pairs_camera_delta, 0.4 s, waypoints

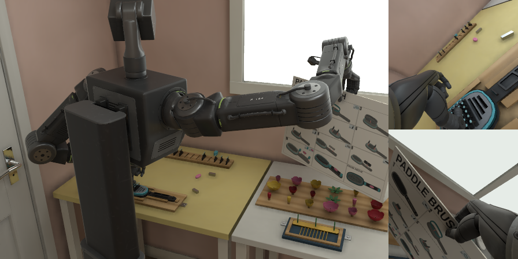R 473 -103 1379, 4 92 40, 68 -32 66, 0, tips 12 30 105, 16 42 105, 4 41 103, -11 38 102, -23 41 92. L -234 213 1792, 3 92 40, -40 38 -83, 29, tips 13 -11 90, 13 -68 91, 5 -37 63, -9 -34 56, -18 -33 50. Base. Camera 1758, -4 -92 -40

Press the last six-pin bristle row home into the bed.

R: position x=+0 y=+0 z=+0 thumb thumb_x=+0 thumb_y=+15 thumb_z=-6 index index_x=+0 index_y=-10 index_z=-4 middle middle_x=+0 middle_y=-1 middle_z=-1 ring ring_x=+1 ring_y=-2 ring_z=-1 little little_x=+0 little_y=+0 little_z=+0 | L: position x=+8 y=+8 z=-1 rotation rx=+0.1 ry=+0.0 rz=-0.1 grip=+1 thumb thumb_x=+0 thumb_y=+0 thumb_z=+0 index index_x=+0 index_y=+0 index_z=+0 middle middle_x=+0 middle_y=+0 middle_z=+0 ring ring_x=+0 ring_y=+0 ring_z=+0 little little_x=+0 little_y=+0 little_z=+0 | base forward=+0 left=+0 turn_left=+0.0
